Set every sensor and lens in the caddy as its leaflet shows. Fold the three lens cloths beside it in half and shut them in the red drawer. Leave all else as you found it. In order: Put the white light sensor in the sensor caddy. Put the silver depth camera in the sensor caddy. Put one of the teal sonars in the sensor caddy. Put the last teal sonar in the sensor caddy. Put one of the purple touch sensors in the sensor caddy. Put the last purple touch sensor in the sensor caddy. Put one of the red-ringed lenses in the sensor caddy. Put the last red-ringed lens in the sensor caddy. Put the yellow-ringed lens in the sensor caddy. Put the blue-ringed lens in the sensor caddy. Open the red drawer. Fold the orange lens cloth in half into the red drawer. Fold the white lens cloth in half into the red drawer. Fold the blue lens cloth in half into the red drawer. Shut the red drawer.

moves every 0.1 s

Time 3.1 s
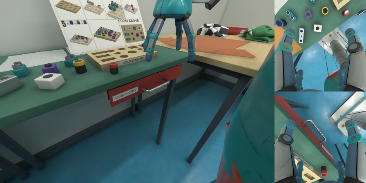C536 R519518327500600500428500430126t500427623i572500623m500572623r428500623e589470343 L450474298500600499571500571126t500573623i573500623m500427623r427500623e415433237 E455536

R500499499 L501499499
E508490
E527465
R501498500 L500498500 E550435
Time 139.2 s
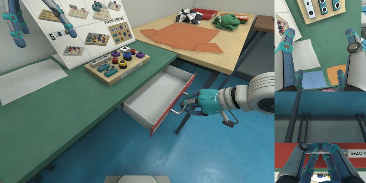C546 R546581311451577542413455481000t500493621i504500623m500506622r496500623e625517245 L440521326500600499598500479126t500573623i573500623m500427623r427500623e382468283 E500546

R512495486
R509495489
R506495492
R503495494
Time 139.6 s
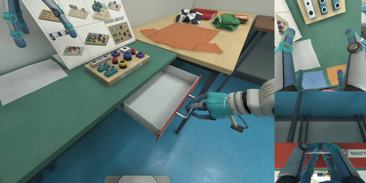C546 R549581308451577542413455481000t500493621i504500623m500506622r496500623e628515242 L440521326500600500598500479126t500573623i573500623m500427623r427500623e382468283 E500546

hold
hold
R502495495
R503495494
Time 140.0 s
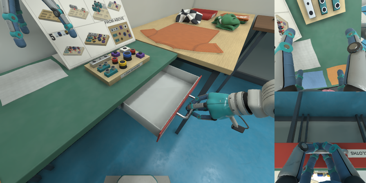C546 R549581308451577542413455481000t500493621i504500623m500506622r496500623e628515242 L440521326500600500598500479126t500573623i573500623m500427623r427500623e382468283 E500546

R505495492
R506495491
R507495490
R508495490
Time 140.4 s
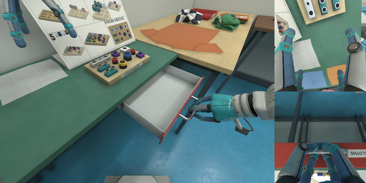C546 R551581306451577542413455481000t500493621i504500623m500506622r496500623e630513240 L440521326500600500598500479126t500573623i573500623m500427623r427500623e382468283 E500546

R508494489
R508494489
R507494490i469500472
R507494490
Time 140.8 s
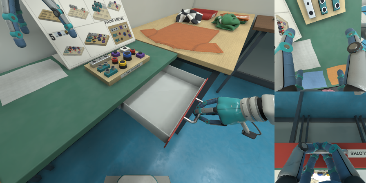C546 R554581304451577542413455481000t500493621i504500623m500506622r496500623e632511237 L440521326500600499598500479126t500573623i573500623m500427623r427500623e382468283 E500546

R507494489
R508494489
R507494489r533500470
R507494489
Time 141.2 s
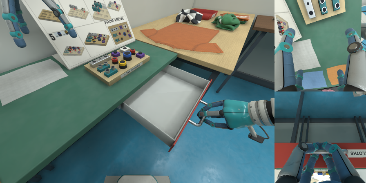C546 R558581301451577542413455481000t500493621i504500623m500506622r496500623e634509235 L440521326500600499598500479126t500573623i573500623m500427623r427500623e382468283 E500546

R507494489
R507494489
R507494489500500501500
R507494490
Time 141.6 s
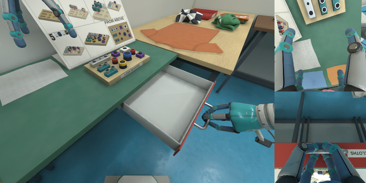C546 R561581298451576542413454482000t500493621i504500623m500506622r496500623e636507233 L440521326500600499598500479126t500573623i573500623m500427623r427500623e382468283 E500546

R505494491
R503494492
hold
hold
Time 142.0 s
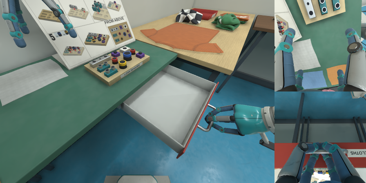C546 R562581297451576542413454482000t500493621i504500623m500506622r496500623e637506232 L440521326500600499598500479126t500573623i573500623m500427623r427500623e382468283 E500546

hold
Rt500511494i482500488m500483489r519500488
Rt500499500i499500500m500499500r501500500
Rt500499500i501500500m500501500r499500500
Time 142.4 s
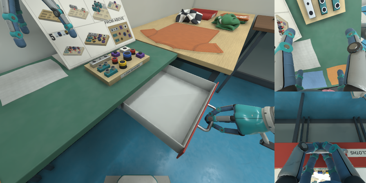C546 R562580297451576542413454481003t500491623i506500624m500508623r495500624e637506232 L440521326500600500598500479126t500573623i573500623m500427623r427500623e382468283 E500546

Rt500498499i502500499m500502499r498500499
Rt500498499i502500499m500502499r498500499
Rt500494499i509500498m500507499r489500498
Rt500484499i517500497m500514500r479500498
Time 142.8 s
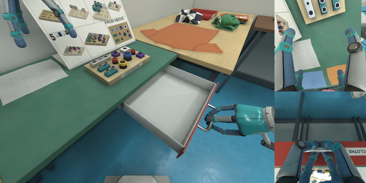C546 R562580296451576542413454481010t500487623i511500624m500510623r492500624e637506231 L440521326500600500598500479126t500573623i573500623m500427623r427500623e382468284 E500546

Rt500483500i518500497r481500499
Rt500490500i514500498r490500500
Rt500501501i504500501m500505501
Ri498500502r501500501
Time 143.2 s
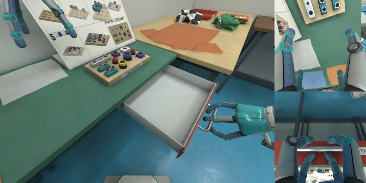C546 R562579296451576542413454481038t500472623i528500621m500523623r474500622e638505231 L440521326500600500598500479126t500573623i573500623m500427623r427500623e382468284 E500546

hold
Rm500501500
hold
hold
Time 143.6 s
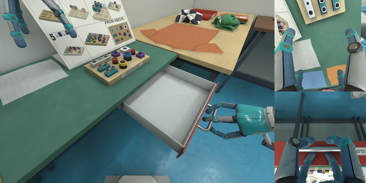C546 R562579296451576542413454481036t500475623i525500623m500525623r475500623e638505231 L440521326500600500598500479126t500573623i573500623m500427623r427500623e382468284 E500546

hold
hold
R500500500
hold
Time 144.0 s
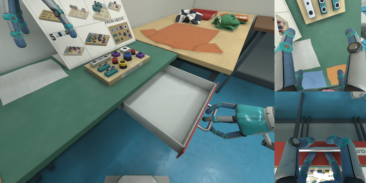C546 R562580296451576542413454481037t500475623i525500623m500525623r475500623e638505232 L440521326500600500598500479126t500573623i573500623m500427623r427500623e382468284 E500546

hold
hold
R503495498t500492500i508500500m500508500r491500500 L499499498500502500500t500492500i491500500m500509500r509500500
R506490495t500483500i517500500m500517500r483500500 L499500497500505500500t500488500i488500500m500512500r512500500
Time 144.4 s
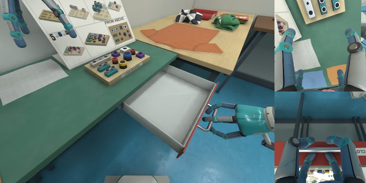C546 R563579296451576542413454481040t500473623i526500623m500526623r474500623e638505231 L440521326500600500598500478126t500571623i570500624m500430624r430500624e382468284 E500546

R511482492t500477500i524500500m500523500r476500500 L498501496500510500500t500489500i489500500m500511500r511500500
R514475490499500499500t500482500i519500500m500519500r481500500 L497503494500514500500t500491499i490500499m500510499r510500499
R510469493498498496500 L496503493500516500500t500494500i489500500m500511500r511500500
R505466498498496494500 L495503493500517500500t500495500i496500500m500504500r504500500
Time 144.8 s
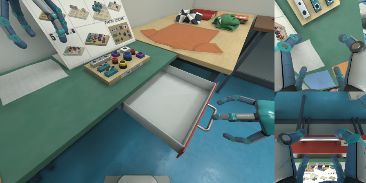C546 R568570293453578540412456481085t500450623i549500624m500548624r451500624e643495230 L439522323500600499592500460099t500557623i555500623m500445623r445500623e380469282 E500546

R500465503497495492500 L495504494500518500500t500495500i495500500m500505500r505500500
R496465506497494490500 L496504493500518500500t500502500i495500500m500505500r505500500
R491466508497493490500 L497504493500517500500t500494501i481500499m500519499r519500499
R488467510497492490500 L496504493500517500500t500497500i499500500m500501500r501500500
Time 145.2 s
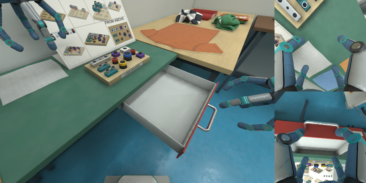C546 R566555295460586533409468475088t500449623i550500623m500550624r450500624e644485239 L437524321500600499578499437088t500554624i547500623m500453623r453500623e378469280 E500546

R482472511497492490500 L496503493499517500500t500491500i492500500m500508500r508500500
R476478512496492491500 L496503494499517500500t500500499i508500500m500492500r492500500
R471483513496492492500 L496504493500517500500
R470485514496492492500 L496504493500517500500
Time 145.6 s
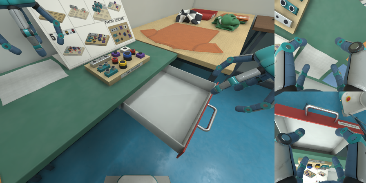C546 R556545300469592524409478465088t500449623i550500623m500550624r450500624e637487255 L436527318500600499559499419084t500550623i547500623m500453623r453500623e376470278 E500546

R469487514496492493500 L495504493500517500500t500501500
R469487514497492493500 L496503493500517500500
R469487514497493492500 L496503493500517501500
R469487513497493492500 L496504493500517501500
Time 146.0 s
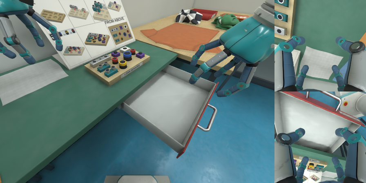C546 R543540306477596515411486456088t500449623i550500623m500550624r450500624e623489274 L434529315499600498536499407088t500551623i550500623m500450623r450500623e374470277 E500546

R468487513498492492500 L496504493500517500500
R468488512498491492500 L496503493500517500500
R468489511498492493500 L496503493500517500500
R466492509498492494500 L496504493500517500500
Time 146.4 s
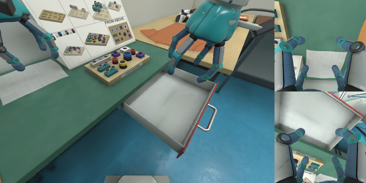C546 R529535311487599509416494445088t500449623i550500623m500550624r450500624e606487288 L432531313499600499511499401088t500551623i550500623m500450623r450500623e372470275 E500546

R465496504498492495500 L496504493500517500500
R464499501498492495500 L496503493500517501500
R464501500499493496500 L496503493500517501500
R465502499499493497500 L496503493500517500500
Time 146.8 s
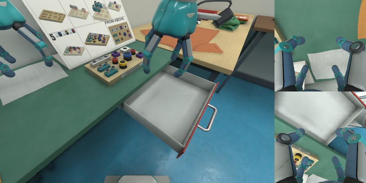C546 R514535313494600505423498436088t500449623i550500623m500550624r450500624e588486295 L430533310498600499485498401088t500551623i550500623m500450623r450500623e371470273 E500546

R465502499499493497500 L496504493500517500500
R465502499498493497500 L496504493500517500500
R464501499498493497500 L496503493500517500500
R464501499499493497500 L496503493500517501500
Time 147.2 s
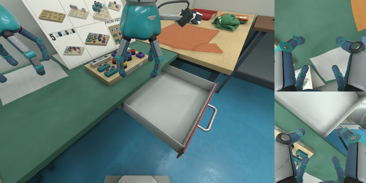C546 R500536312498600502429500429088t500449623i550500623m500550624r450500624e570485298 L429535308498600499463498407088t500551623i550500623m500450623r450500623e369470271 E500546

R466502498500493496500 L496503493500517501500
R468502498500493497500 L497503493500516500500
R476501499499495498500 L497502495500511500500
R485500499499497499500 L498501497500507500500
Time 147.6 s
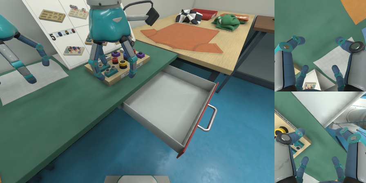C546 R486537312503600500437502422088t500449623i550500623m500550624r450500624e555484297 L427537305497600500442498419088t500551623i550500623m500450623r450500623e368470269 E500546

R494499499
R498498500501500500500
hold
R500499499
